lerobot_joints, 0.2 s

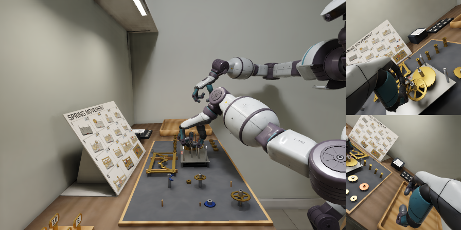R joints 84 88 -52 118 -106 61 -152, 639 -471 214, 0 -1 -100, 100 9 0, 19, tips 24 31 133, 25 86 135, 9 54 93. L joints 79 25 -59 109 23 -86 53, 749 -31 64, 9 -1 -100, -98 15 -9, 0, tips 24 -43 133, 30 -68 135, 9 -56 78. Torso joints 427. Base. Camera 793 851 357, 3 -99 -16, -100 -2 -3
{"right_j1.pos": 84.5, "right_j2.pos": 87.7, "right_j3.pos": -51.9, "right_j4.pos": 117.8, "right_j5.pos": -105.7, "right_j6.pos": 61.4, "right_j7.pos": -152.0, "right_grip.pos": 16, "right_thumb_x.pos": 24.1, "right_thumb_y.pos": 30.8, "right_thumb_z.pos": 133.4, "right_index_x.pos": 25.3, "right_index_y.pos": 85.6, "right_index_z.pos": 135.1, "right_middle_x.pos": 8.7, "right_middle_y.pos": 54.3, "right_middle_z.pos": 92.8, "left_j1.pos": 78.6, "left_j2.pos": 25.2, "left_j3.pos": -58.6, "left_j4.pos": 108.7, "left_j5.pos": 23.2, "left_j6.pos": -86.2, "left_j7.pos": 53.3, "left_grip.pos": 0, "left_thumb_x.pos": 24.0, "left_thumb_y.pos": -43.2, "left_thumb_z.pos": 133.0, "left_index_x.pos": 29.7, "left_index_y.pos": -67.9, "left_index_z.pos": 135.4, "left_middle_x.pos": 8.6, "left_middle_y.pos": -56.2, "left_middle_z.pos": 78.5, "t1.pos": 427.2, "forward.pos": 0.0, "left.pos": 0.0, "turn_left.pos": 0.0}

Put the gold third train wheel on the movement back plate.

{"right_j1.pos": 84.5, "right_j2.pos": 87.6, "right_j3.pos": -51.8, "right_j4.pos": 117.8, "right_j5.pos": -105.7, "right_j6.pos": 61.5, "right_j7.pos": -152.0, "right_grip.pos": 16, "right_thumb_x.pos": 24.4, "right_thumb_y.pos": 30.3, "right_thumb_z.pos": 133.2, "right_index_x.pos": 25.3, "right_index_y.pos": 85.7, "right_index_z.pos": 134.9, "right_middle_x.pos": 8.7, "right_middle_y.pos": 54.3, "right_middle_z.pos": 93.0, "left_j1.pos": 78.5, "left_j2.pos": 25.1, "left_j3.pos": -58.6, "left_j4.pos": 108.6, "left_j5.pos": 22.9, "left_j6.pos": -86.4, "left_j7.pos": 53.7, "left_grip.pos": 0, "left_thumb_x.pos": 24.0, "left_thumb_y.pos": -42.3, "left_thumb_z.pos": 133.1, "left_index_x.pos": 30.2, "left_index_y.pos": -68.8, "left_index_z.pos": 135.4, "left_middle_x.pos": 8.6, "left_middle_y.pos": -56.3, "left_middle_z.pos": 78.5, "t1.pos": 427.1, "forward.pos": 0.0, "left.pos": 0.1, "turn_left.pos": 0.0}
